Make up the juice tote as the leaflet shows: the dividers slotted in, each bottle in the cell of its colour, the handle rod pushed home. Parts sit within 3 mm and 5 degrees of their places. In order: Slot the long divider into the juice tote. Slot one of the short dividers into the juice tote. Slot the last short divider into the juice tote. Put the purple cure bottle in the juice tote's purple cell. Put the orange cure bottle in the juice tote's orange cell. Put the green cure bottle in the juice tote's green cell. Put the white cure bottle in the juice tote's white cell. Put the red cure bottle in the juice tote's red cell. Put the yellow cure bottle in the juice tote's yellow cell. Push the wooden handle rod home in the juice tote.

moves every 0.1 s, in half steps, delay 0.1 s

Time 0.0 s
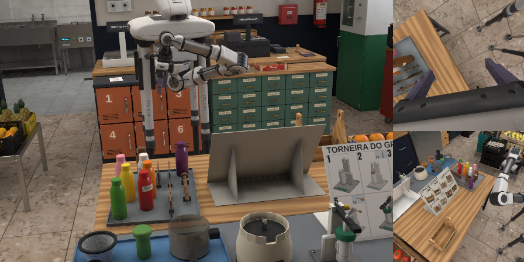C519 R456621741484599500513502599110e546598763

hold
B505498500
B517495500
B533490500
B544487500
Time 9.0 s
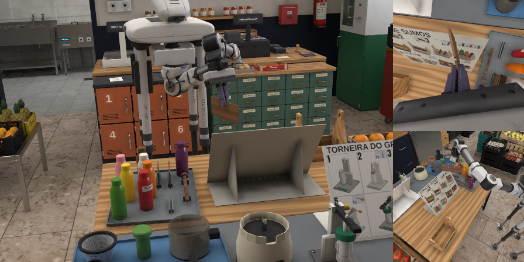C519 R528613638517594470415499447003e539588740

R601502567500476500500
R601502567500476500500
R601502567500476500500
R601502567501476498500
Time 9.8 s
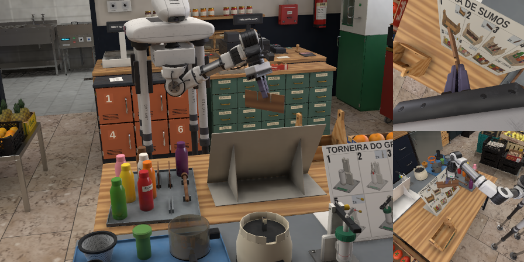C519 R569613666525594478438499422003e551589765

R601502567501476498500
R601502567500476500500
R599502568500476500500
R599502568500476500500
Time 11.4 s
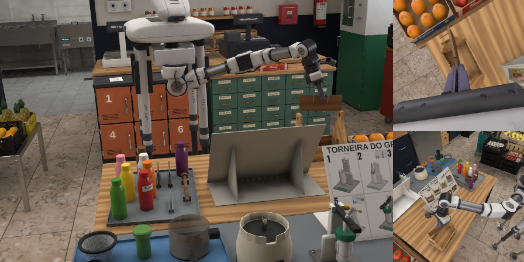C519 R633636711533594495486499401003e559603783

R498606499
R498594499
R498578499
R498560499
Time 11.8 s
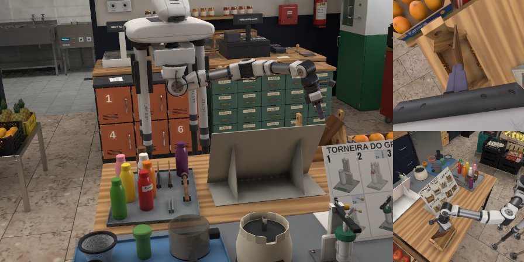C519 R633657711533594495487499401000e560612786

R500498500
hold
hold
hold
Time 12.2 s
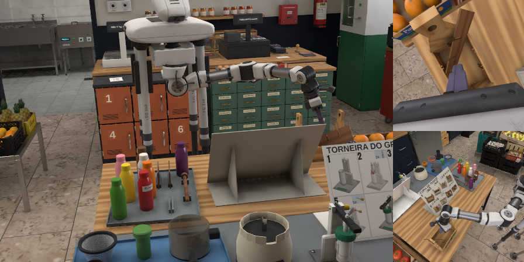C519 R633658711533594495487499401000e560612786

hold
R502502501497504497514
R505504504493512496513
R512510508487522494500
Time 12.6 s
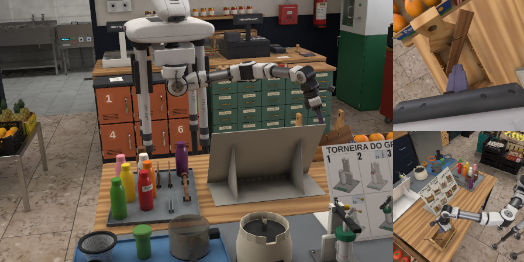C519 R633659711534594493485498401000e561613789

R517514511481530492517
R518520513476538488500
R520520514472544487508
R522520514470546485500
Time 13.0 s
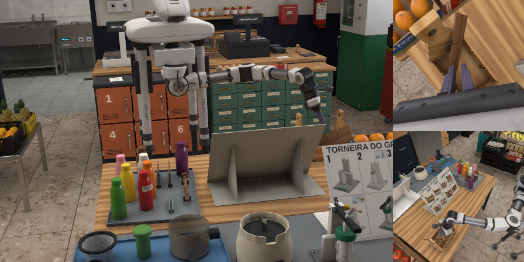C519 R637662713537589472463486408020e560621802

R521520515470546485504
R520518514472542487500
R515514513475536486500
R511510509482526490500
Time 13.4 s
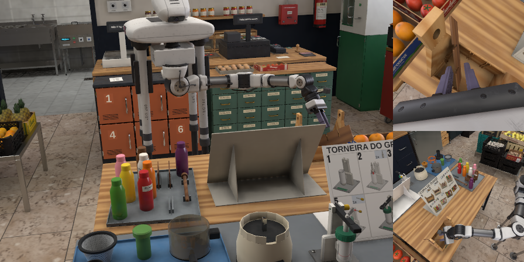C519 R641665716532577444435475428025e558634812

R506508505490518494500
R503504503494508498500
R502502501497502500504
R500500500500500500500
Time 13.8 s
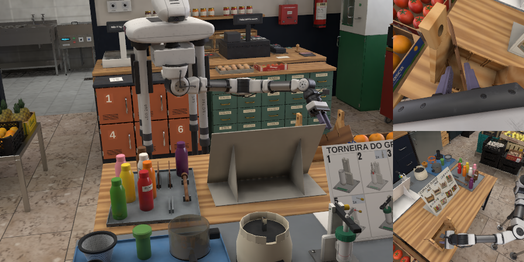C519 R642667717529571436427473438025e557638812

hold
hold
R500500500500500500497
hold
hold
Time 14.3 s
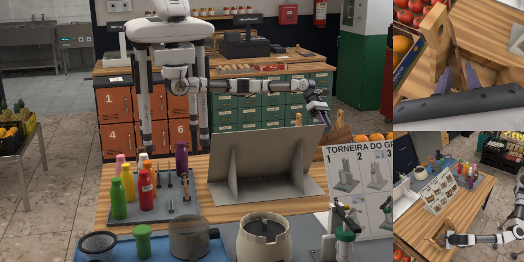C519 R642667717529571436427473438029e557638812

R500504497500500500506
R502510491500500500506
R506518484
R510522479500500500496
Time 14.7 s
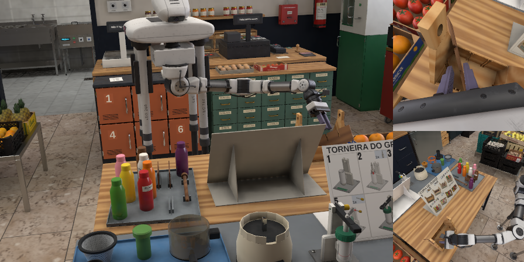C519 R643668716529571436427473438022e557639811

R509526477
R509524477
R508520481500500500500
R506512490
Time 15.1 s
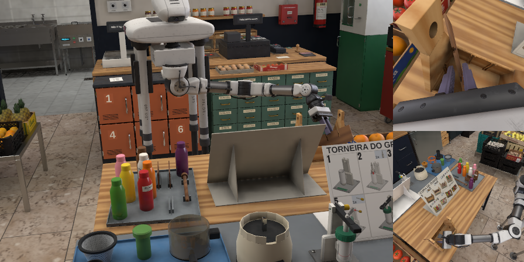C519 R645673712529571436427473438018e558640806

R502506494
R501502498500500500503
hold
R500500500500500500482
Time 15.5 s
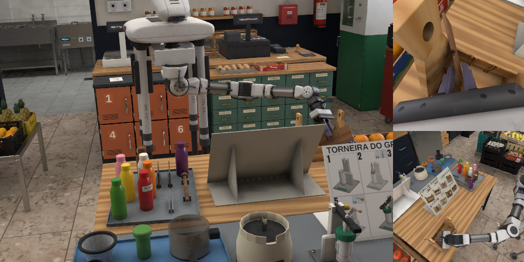C519 R645674711528571436427473438018e558641805

hold
hold
hold
hold
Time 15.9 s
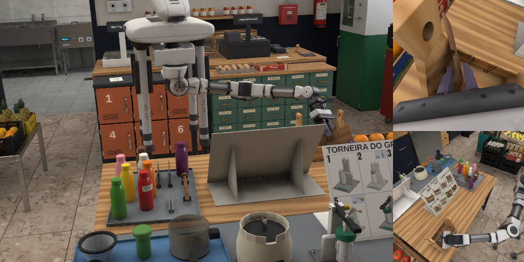C519 R645674711528571436427473438014e558641805

hold
hold
hold
R496494499
R490486499
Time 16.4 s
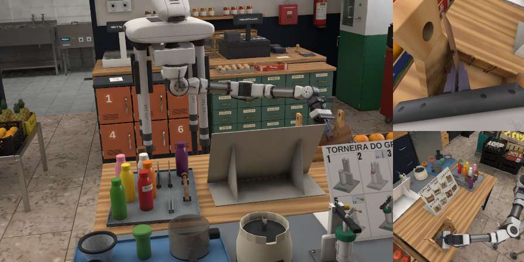C519 R645674711528571436427473438003e558641805

R483476499504498501500
R477468499509494505500
R472462500519488511500
R466464503530484515500
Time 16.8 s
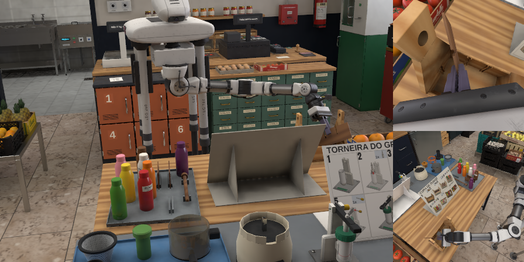C519 R641669710529574440429474434003e559634806

R465466502537480518500
R466472503542476522500
R469474503543472523500
R471476504543470521500
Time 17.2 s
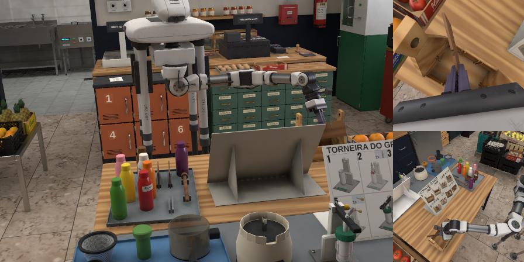C519 R634662711524591465443484419003e561619796

R476488503535466517500
R482502503525460514500
R490518499514458509500
R494524498506460505500
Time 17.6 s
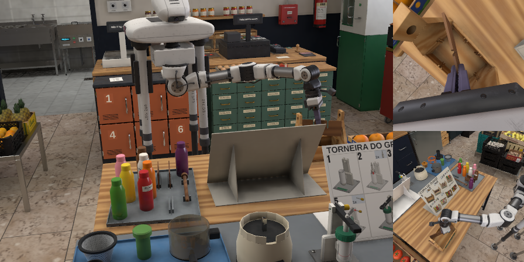C519 R630661711517598492467498406003e561613783

R498522499502470501500
R498514499500480500500
R500508500
hold
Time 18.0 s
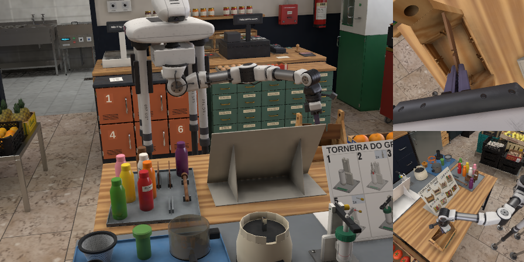C519 R629665711517598496486499401003e561614781

hold
hold
R500500500500494500500
R498502499500484500500
R498504499500474500500
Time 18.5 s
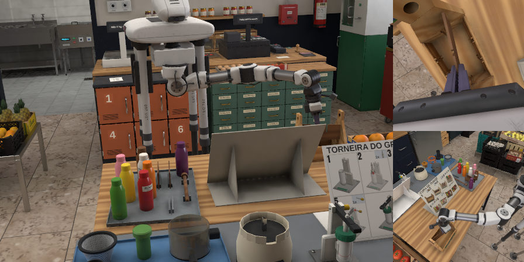C519 R629665711517598497489499401003e561614781

R500506497500466500500
R500512497500468500500
R500518497500476500500
R500526500500486500500
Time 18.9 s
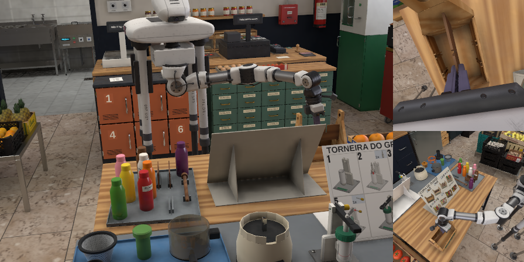C519 R629667710517599501511499401003e560615778

R500532500
R500540500
R500544500
R500546500
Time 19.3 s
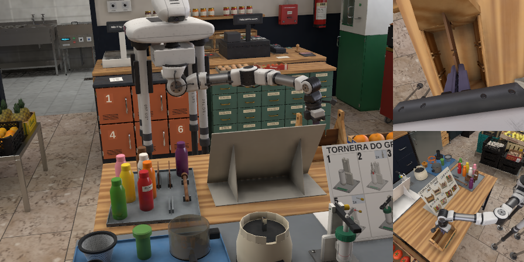C519 R629674710517599502515499401003e561619778

R500544500
R500534500
R500522500
hold
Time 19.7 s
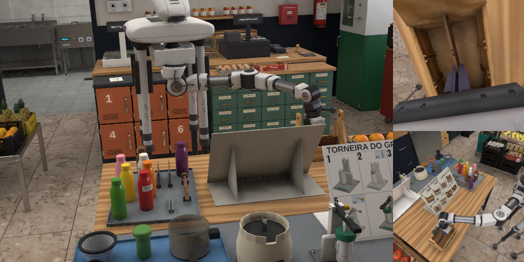C519 R629682710517599502515499401003e561622778

R500502500
hold
hold
R500500500500500500515
R500500500500500500513
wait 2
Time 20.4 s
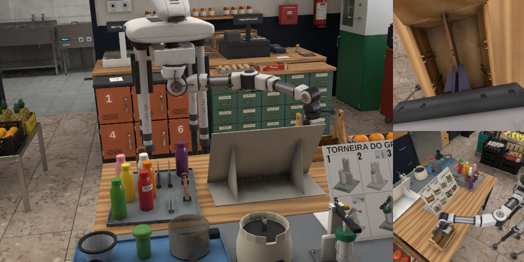C519 R629683710517599501515499401010e561622778

hold
hold
hold
hold
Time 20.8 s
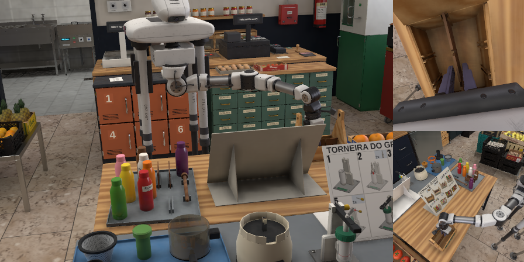C519 R629683710517599501515499401018e561622778

hold
hold
R500492500
R500480500
R500462500
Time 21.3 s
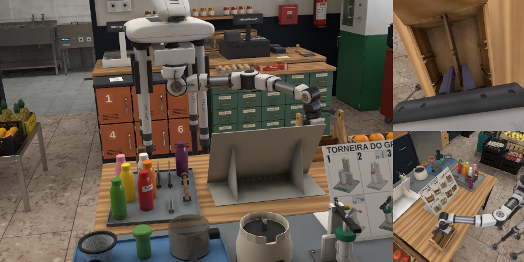C519 R629681710517599501515499401016e561621778

R499446502
R499426502
R500410500
R498398499
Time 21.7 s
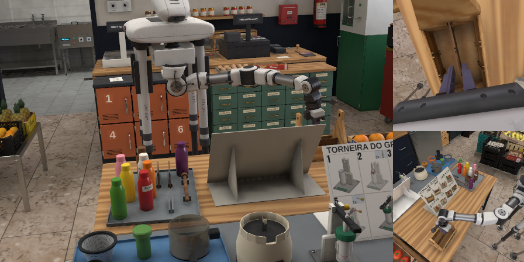C519 R629667710517599501515499401016e560614778

R494394498500502500500
R484402494500504500500
R471418488501508498500
R452440483503514497500
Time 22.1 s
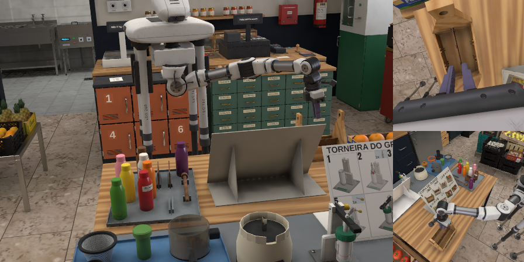C519 R626647709518598501512499401016e558604777

R437458475501520496504
R418482470501524496500e499490536
R405498464500528494500
R396510459500530494500
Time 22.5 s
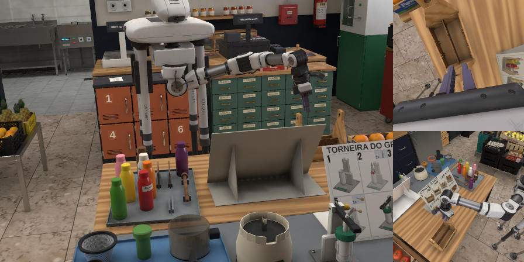C519 R610642703522598498495499400020e558601784

R391512458498532496500
R391516458498532496500
R390516457498532496500
R390516457497532495500
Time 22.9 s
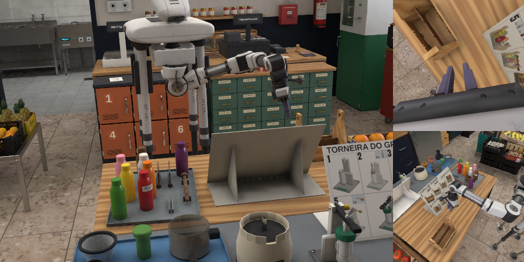C519 R588645694525597492473499404020e558600787

R390514457497532495500
R390514457497532495500
R388514455498532496500
R388514455498532496500
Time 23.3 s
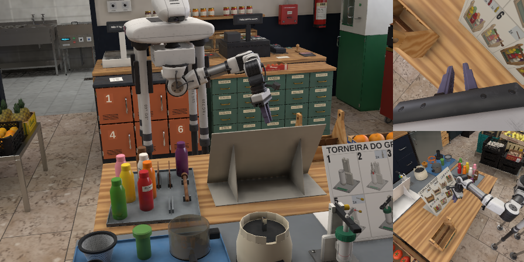C519 R565647685527595485452499412020e558600784

R390514457497532495505
R390514457495534496500
R387514457495534496500e498510453
R388514455495532496500
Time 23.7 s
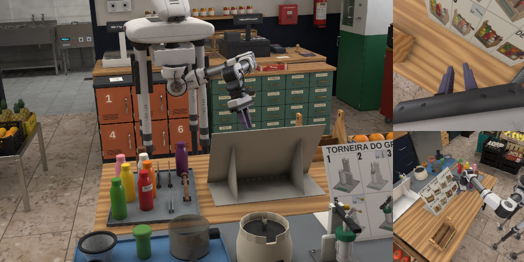C519 R542650676526594476433500426024e557600775

R388514455495532496500
R390514457494532495500
R387514457493532496500
R387514457494532498500
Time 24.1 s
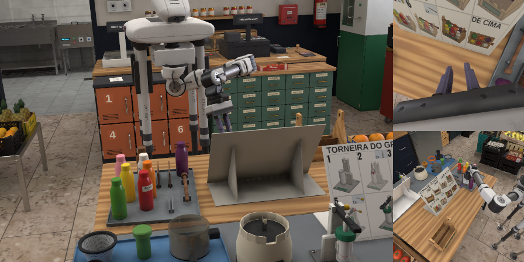C519 R519653667523592467418500443025e554601762

R387514457494532498500
R387514457494532498500
R387512457494532498500
R387512457493532499500
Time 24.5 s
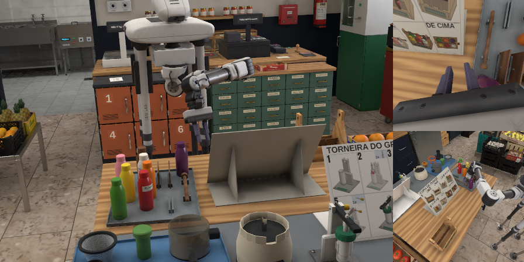C519 R496656658516590459407500463025e549602747

R390516459493532499500
R399526462493530499500
R411536466496526499500
R428544473496520499500
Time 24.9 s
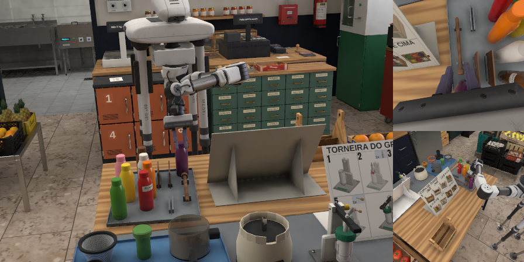C519 R475661650508588453401500483025e541605733

R446548480494516500500
R466550487496510502500
R480546493499506502500
R493536496
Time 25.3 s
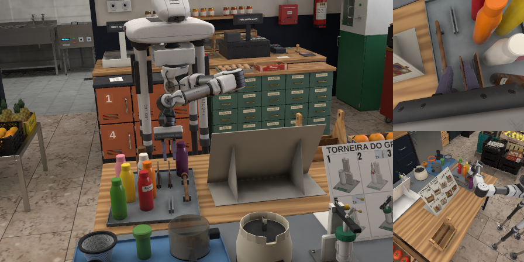C519 R467671646504587451400500491025e538611728

R497526500
hold
R500504500
R500500500
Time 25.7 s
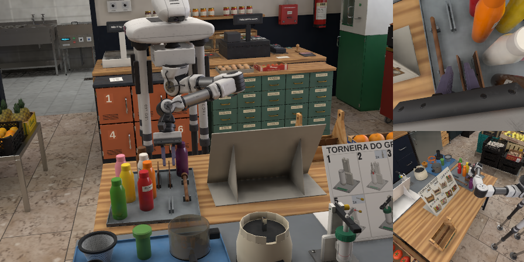C519 R467675646504587450400499492025e538613727

hold
R500502500
R500506497
R501510496500500500503
R501518493
R501524490500500500494
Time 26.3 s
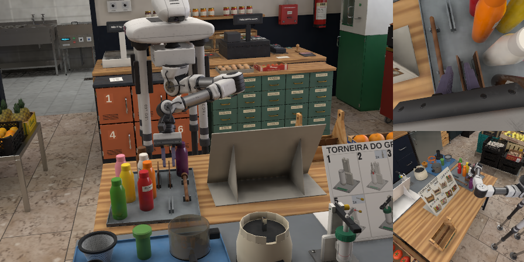C519 R467676646504587450400499492025e538614727

R499528489
R501526490500500500491
R501522493
R502514494
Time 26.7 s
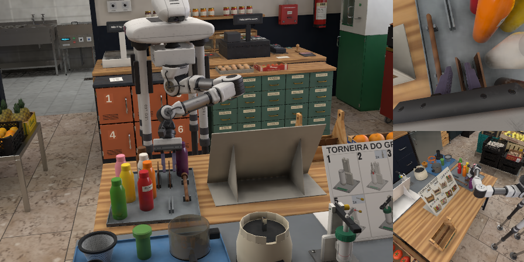C519 R467681643504587451400499492018e537617725

R501508496
hold
hold
R499500502500500500483
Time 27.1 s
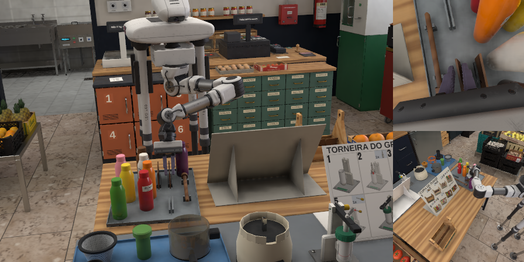C519 R467683643504587450400499492017e537618725

hold
R500500500
hold
hold
hold
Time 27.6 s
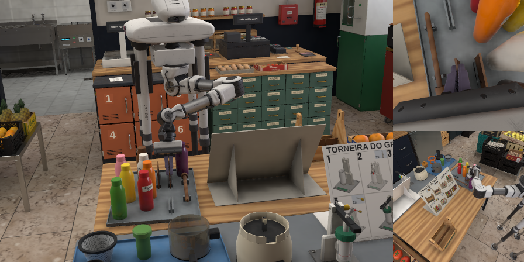C519 R467683643503587451400499492003e537618725

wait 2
R500490500
R500476500
R500454500
R500436500
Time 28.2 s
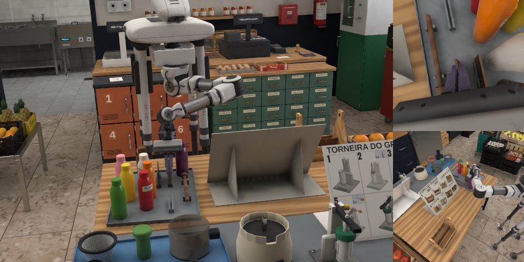C519 R467680643504587451400499492003e537615725

R500414500
R503398500
R509392502
R516398506
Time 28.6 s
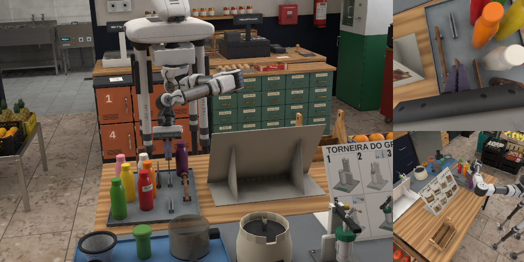C519 R467661643503587450400499492003e537606728

R534414513
R553430518
R576450525498498499500
R593468529
